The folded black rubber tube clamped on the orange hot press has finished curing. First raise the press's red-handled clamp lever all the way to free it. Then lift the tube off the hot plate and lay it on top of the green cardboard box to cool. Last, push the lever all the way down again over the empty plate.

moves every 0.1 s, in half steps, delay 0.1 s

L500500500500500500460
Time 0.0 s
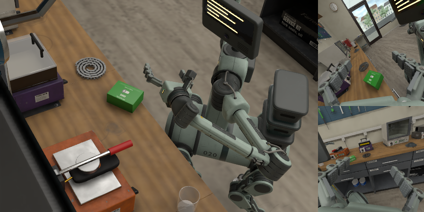C545 R572751687414514450459542581116e623826732 L529746535476515596594529519116e618777468

L498500492497494493460
L493502477491486483460
L487502460485474470500
L483504443480464460460
L481504435478454454460
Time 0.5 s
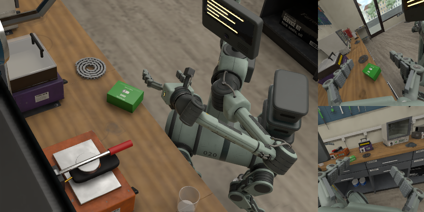C545 R572751687414514450459542581116e623826732 L526746528466528590594516531101e621772470

L479504429479446453466e522438529
L478504427481440454500e503466514
L476504423482436459500e494478506
L478504424485434463500e491478504
L478502424486432469500e487478502
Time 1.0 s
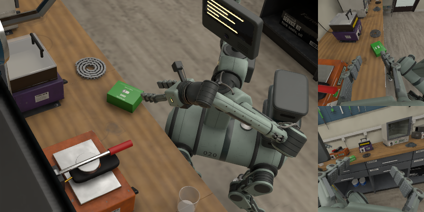C545 R572751687414514450459542581116e623826732 L520747508445562556565490575060e625757476

L478504424488428474500e484480500
L478504424487426478500e480484498
L478502424489426484500e475486495
L479502422488424488500e477478500
L481504426489426496500e481474505
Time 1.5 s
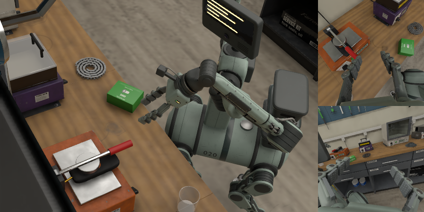C545 R572751687414514450459542581116e623826732 L514748487438578507500491600060e620752476

L482502433488432500500e482478503
L484502444489444503500e484480504
L490502459491458504500e492478509
L495500476493476503500
hold
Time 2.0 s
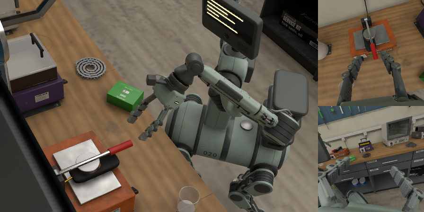C545 R572751687414514450459542581116e623826732 L510748472445577468449500586060e616745478

hold
L500502500500500500500
hold
hold
L492510498
L481526496
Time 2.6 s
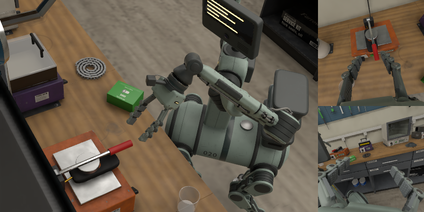C545 R572751687414514450459542581116e623826732 L510748471445577467448500585060e616744478

L471540494500498500500
L469546493
L467548492
L467548492500500500460
L469544493500500500460
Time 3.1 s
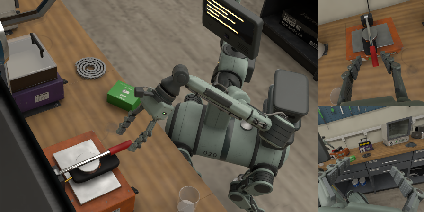C545 R572751687415513450459542581116e623826732 L502760469446577466447500585060e613747476

L474536494500498500460
L484524495
L494510499500500500461
L500502500
hold
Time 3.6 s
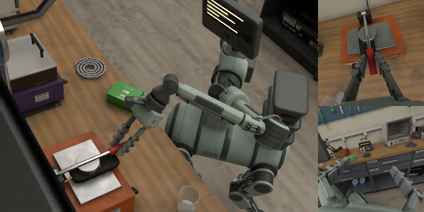C545 R572751687414513450459542581116e623826732 L497767468446577466446500584022e609748474

hold
hold
hold
L498478499500500500490
L497452498
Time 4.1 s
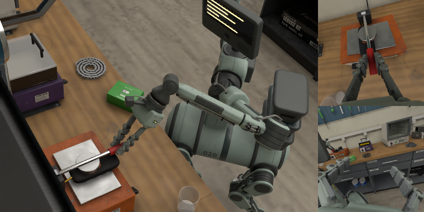C545 R572751687414514450459542581116e623826732 L497767468446577466447500585021e609748474

L490422494
L482404487
L472402481
L465410477498500503500
L456416472
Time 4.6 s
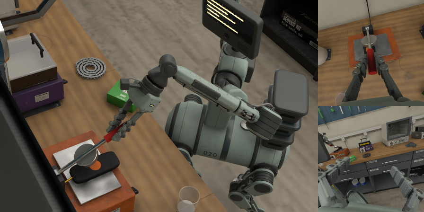C545 R572751687414514450459542581116e623826732 L493746466447578467447500585021e601740477

L451420469
L445428463
L440436460498500503500
L437446458
L435454457
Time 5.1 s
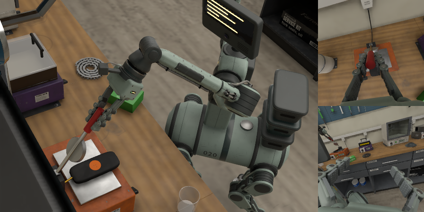C545 R572751687414513450459542581116e623826732 L478727456447579468447499585021e583727486

L444466465
L460476474496498502514
L480486486
L493492496
hold
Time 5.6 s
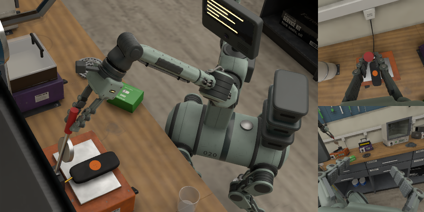C545 R572751687414513450459542581116e623826732 L467721450448579467447500585021e564723494

hold
hold
hold
hold
hold
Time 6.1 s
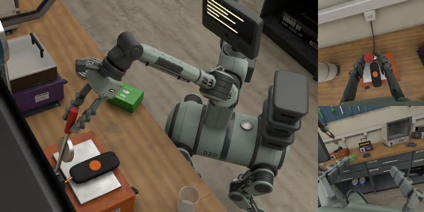C545 R572751687414514450459542581116e623826732 L467720449447578466447500585035e564723495

L519504511500500500540
L540508524500500500540
L558516535500500500540
L568528543503500499540
L565550539505500496540
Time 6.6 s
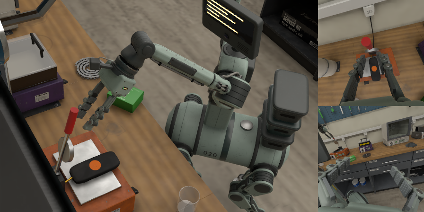C545 R572751687415514450459542581116e623826732 L476723455446577466447500585036e576724490

L555572528504500493540
L536590514505500491540
L519596504506500490529
L510596499507500488500
L508590498508500491500
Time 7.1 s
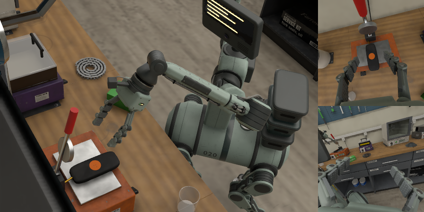C545 R572751687415514450459542581116e623826732 L487745460451581468446500584081e592734480

L507570497507500492500e504536477
L504548498e500526484
L502526501
hold
hold
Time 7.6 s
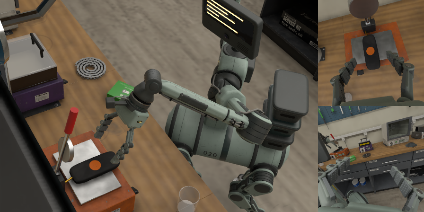C545 R572751687415514450459542581116e623826732 L488759460454584471447500584092e594742474

hold
L491518492501500498500
L480536486
L474550482
L476552481498500499460
L480546483498500499460
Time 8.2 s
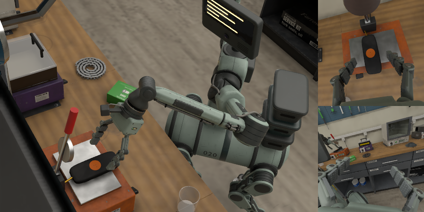C545 R572751687415514450459542581116e623826732 L485766457455585472446500584092e592745473

L482536487500502500460
L488520493
L497506498500500500460
L500500500500498500464
hold
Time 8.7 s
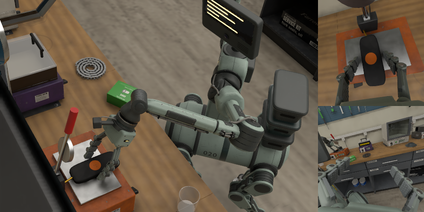C545 R572751687415514450459542581116e623826732 L481774455455585472447500585069e589748471

hold
hold
L500500500
hold
hold
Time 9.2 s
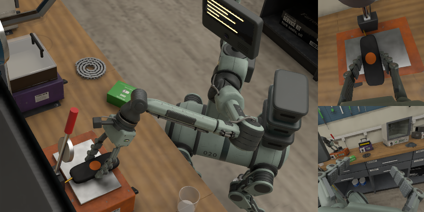C545 R572751687414514450459542581116e623826732 L481773455455585472447500585054e589748471

L505478503
L514456511500502500500
L539448525500508500500
L558460544500516500500
L565478571500526500500
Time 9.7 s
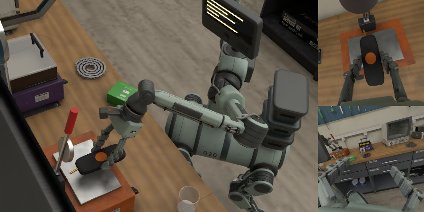C545 R572751687415514450459542581116e623826732 L487765458454585473450500587054e592746473

L558496598501534498500
L537510617501538498500
L513516627501538498500
L502518629501540498500
L501520631503540499500
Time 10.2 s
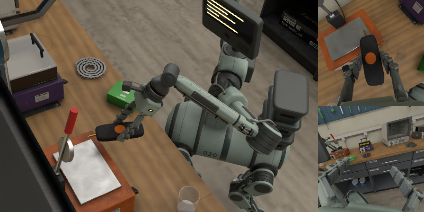C545 R572751687415514450459542581116e623826732 L497766487448584489480501598054e603750472

L502518629503540499500
L502518629503540499500
L501518624503540499500
L502516610503536499500
L502512587503528499500
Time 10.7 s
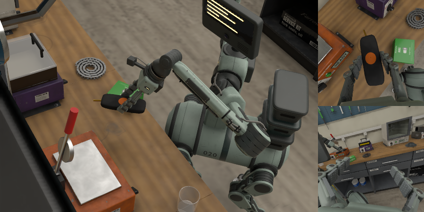C545 R572751687414514450459542581116e623826732 L498771521448585508516501599054e595752470

L502508559503518499500
L500504531502510501500
L500502512
hold
hold
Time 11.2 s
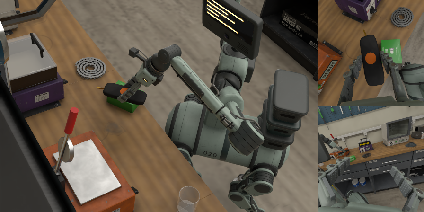C545 R572751687414514450459542581116e623826732 L499772532449585515528500596054e590750470

L500508519500502500500
L500518539500504500500
L500530558500508500500
L501536573502510501500
L502538571502508501500
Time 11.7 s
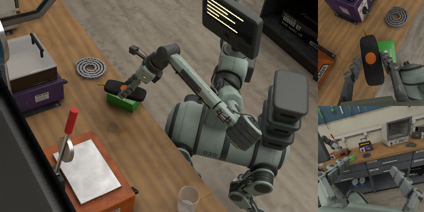C545 R572751687414514450459542581116e623826732 L499777542450585516532500595054e587747472

L503536562502508501500
L501532542
L502530524
L502528513
L500526507502502501518
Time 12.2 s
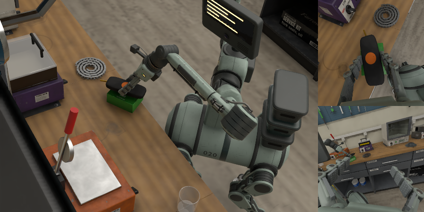C545 R572751687414514450459542581116e623826732 L500787554450585519536500593054e583740476

L499516502
L500506500
hold
hold
hold
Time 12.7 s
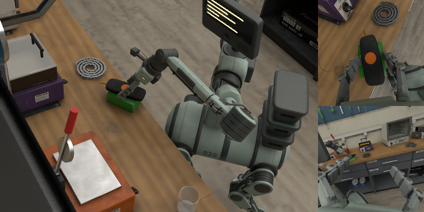C545 R572751687415514450459542581116e623826732 L499790555450584520536500593072e582742475

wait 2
L503476499500500500504
L505450496500500500488
L504422489500498500500
L501406475500496500500
L493408445500486500500
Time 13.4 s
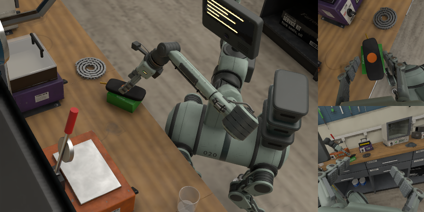C545 R572751687415514450459542581116e623826732 L500780553450584520536500593073e584740476

L486420415499474502500
L481430398498468503500
L482434394498468503500
L481438391498468503500
L479438390497468505500
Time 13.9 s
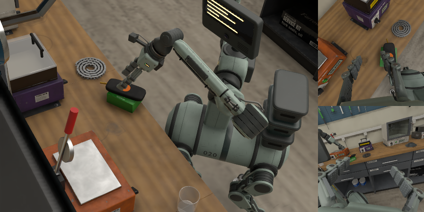C545 R572751687415513450459542581116e623827732 L497758532445583509515500599060e591739476

L479436390497468505500
L479436390498468503500
L479438390498468503500
L479438390497466505500
L481436391497466505500
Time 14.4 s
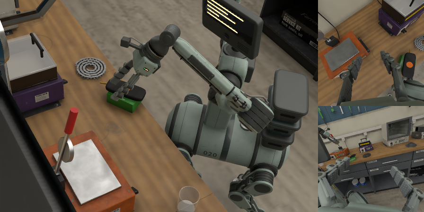C545 R572751687415513450459542581116e623827732 L491740502443581492487500599060e594734480

L481436391497468505500
L479436390497468505500
L479440390497468505500
L473450400497470505500
L466462412496472502500
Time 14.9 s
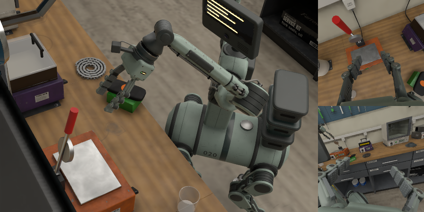C545 R572751687414513450459542581116e623826732 L486723473444579475459499591060e588725487

L459482429496482502500
L454496445
L451508453
L447514459497498501460
L452516467497498501460
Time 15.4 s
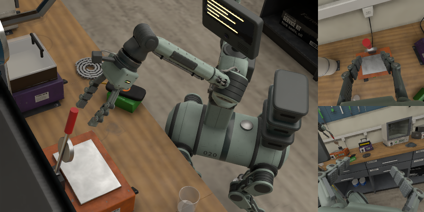C545 R572751687414513450459542581116e623826732 L475718455447579468448499585060e572721493

L460512474497500501460
L479506485499500502500
L493502496
L500500500499500502463
hold
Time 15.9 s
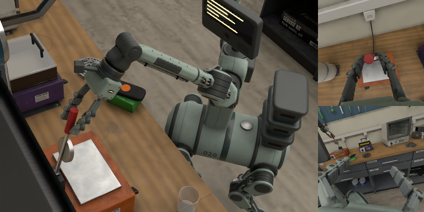C545 R572751687414514450459542581116e623826732 L466721449447578467447500585038e563723495

hold
hold
hold
hold
L518508513500500500490
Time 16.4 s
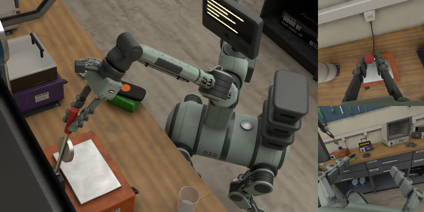C545 R572751687414514450459542581116e623826732 L467721449447578467447500585021e564723495

L539518525
L558532539e583520458
L568544545e588530454
L568556545
L563564542
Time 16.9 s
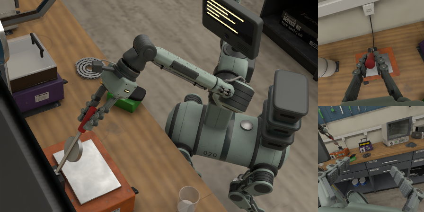C545 R572751687415514450459542581116e623826732 L477726456446576465447500585021e581726487

L555572537
L550576534
L542582527
L535586523501500498500
L526588518
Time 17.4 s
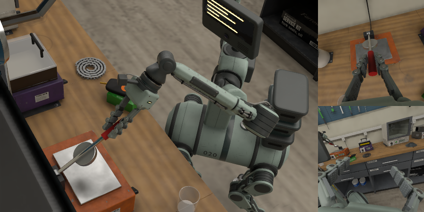C545 R572751687415514450459542581116e623826732 L492746465445577466447500585021e600740477

L520586514
L513570510
L508552507502500497514
L506524506
L504510505
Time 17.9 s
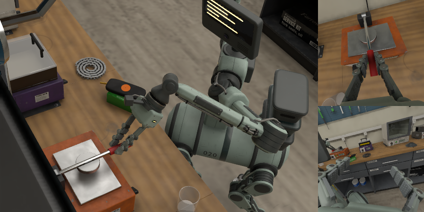C545 R572751687415514450459542581116e623826732 L496766468445576465447500585021e608750473

hold
hold
hold
hold
hold
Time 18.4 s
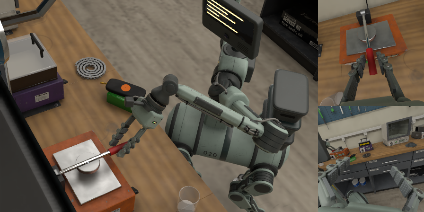C545 R572751687414514450459542581116e623826732 L497768469446577466447500585036e608750473

hold
L514486508500500500540
L528468516501500498540
L543450526501500498540
L549440531501500498540
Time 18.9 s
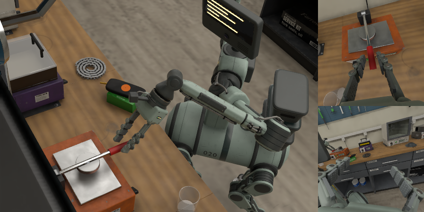C545 R572751687414514450459542581116e623826732 L501763471446577466447500585038e610749474

L554436534502500497540
L551438532502500497537
L540452526
L528468519501500498500
L514484508
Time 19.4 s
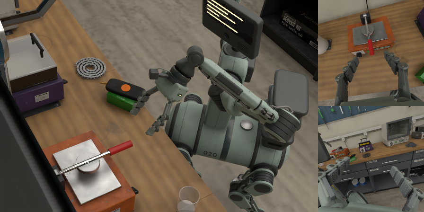C545 R572751687414514450459542581116e623826732 L514748479448579467447500585084e616743479

L503494502
hold
hold
hold
hold
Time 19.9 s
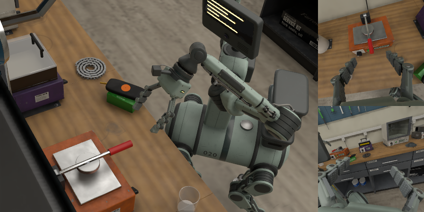C545 R572751687414514450459542581116e623826732 L515746480448579467447500585091e617742480

hold
hold
hold
hold
hold
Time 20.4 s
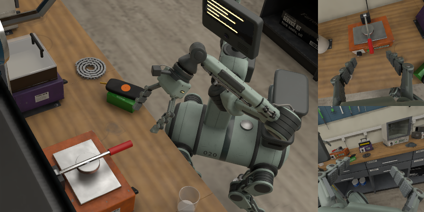C545 R572751687415514450459542581116e623826732 L515746480448579467447500585091e617742480

done
